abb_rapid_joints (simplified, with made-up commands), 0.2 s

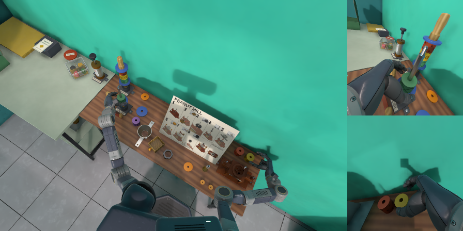R joints -14 52 76 71 14 -86 -21, 631 -236 66, 21 80 -56, 97 -25 1, 64, tips 15 11 125, 23 89 126, 6 89 125, -10 41 65, -21 39 59. L joints 71 41 -20 79 30 -60 46, 499 653 141, 75 -16 -64, -21 -98 0, 71, tips 16 -4 125, 24 -91 126, 6 -91 126, -10 -41 58, -22 -40 53. Torso joints 528. Base. Camera 78 141 1245, 41 14 -90, 50 -86 9
T_ROB_R: MoveAbsJ [-14.1,52.3,75.8,71.3,13.8,-85.7,-21.1], v10, fine, tool0;
T_ROB_R: g_MoveTo 63.5;
T_ROB_R: Set_thumb [15.4,10.6,125.5];
T_ROB_R: Set_index [23.4,89.0,126.3];
T_ROB_R: Set_middle [6.0,89.2,125.5];
T_ROB_R: Set_ring [-9.5,40.5,65.3];
T_ROB_R: Set_little [-20.9,39.1,58.6];
T_ROB_L: MoveAbsJ [70.6,41.0,-19.7,78.6,30.5,-59.8,46.3], v10, fine, tool0;
T_ROB_L: g_MoveTo 71.5;
T_ROB_L: Set_thumb [15.6,-4.3,124.7];
T_ROB_L: Set_index [23.9,-90.9,125.6];
T_ROB_L: Set_middle [6.1,-90.7,126.0];
T_ROB_L: Set_ring [-9.9,-40.9,58.1];
T_ROB_L: Set_little [-21.8,-40.1,52.5];
Set_torso [528.2];
Set_base [0.0,0.0,0.0];

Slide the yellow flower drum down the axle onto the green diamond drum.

T_ROB_R: MoveAbsJ [-14.2,52.3,75.8,71.5,13.7,-85.9,-21.0], v10, fine, tool0;
T_ROB_R: g_MoveTo 73.8;
T_ROB_R: Set_thumb [14.9,1.2,124.4];
T_ROB_R: Set_index [23.4,92.4,125.3];
T_ROB_R: Set_middle [6.0,92.0,125.5];
T_ROB_R: Set_ring [-9.5,40.4,66.0];
T_ROB_R: Set_little [-21.2,39.1,59.4];
T_ROB_L: MoveAbsJ [74.8,40.7,-20.6,81.7,34.4,-62.7,44.1], v150, fine, tool0;
T_ROB_L: g_MoveTo 81.4;
T_ROB_L: Set_thumb [15.2,1.2,124.4];
T_ROB_L: Set_index [23.8,-95.0,125.4];
T_ROB_L: Set_middle [6.0,-95.3,125.8];
T_ROB_L: Set_ring [-10.0,-41.2,62.1];
T_ROB_L: Set_little [-20.9,-38.9,57.5];
Set_torso [527.3];
Set_base [-0.1,0.2,0.0];
